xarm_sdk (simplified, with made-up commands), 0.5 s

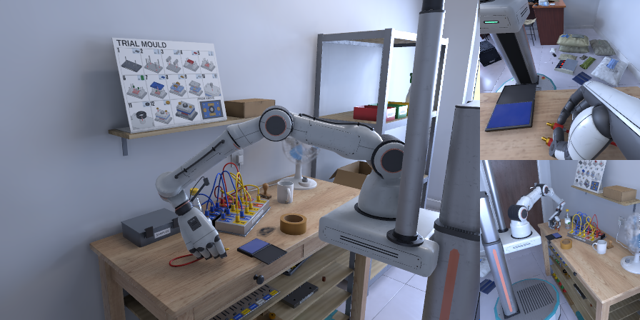R 489 304 21, -1 -54 -84, -90 37 -23, 0, tips 25 49 155, 26 79 157, 9 62 92, -14 58 82, -31 58 74. Base. Camera -319 1084 641, 66 -71 -25, -74 -68 0
arm.set_servo_cartesian([488.6, 303.6, 20.7, -164.7, -29.3, -119.9])
arm.set_gripper_position(0)
arm.move_thumb(24.6, 49.5, 155.0)
arm.move_index(25.8, 79.3, 157.2)
arm.move_middle(9.1, 61.9, 91.8)
arm.move_ring(-14.0, 58.4, 82.0)
arm.move_little(-30.7, 58.2, 74.4)
base.move(0.0, 0.0, 0.0)

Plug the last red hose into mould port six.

arm.set_servo_cartesian([483.3, 318.1, 20.4, -164.7, -29.5, -120.0])
arm.move_thumb(26.1, 62.1, 149.2)
arm.move_index(28.2, 68.4, 150.7)
arm.move_middle(9.1, 64.5, 88.8)
arm.move_ring(-14.0, 60.4, 79.9)
arm.move_little(-30.7, 59.2, 72.4)
